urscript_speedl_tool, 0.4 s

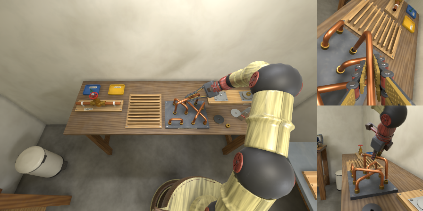R 201 765 555, -75 66 4, -39 -50 78, 13. Camera 1775, 0 84 54, 100 0 0

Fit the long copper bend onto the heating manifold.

speedl(in_tool([-0.019, -0.015, 0.023, 0.01, 0.00, 0.01]), a=5)
rq_move(255)
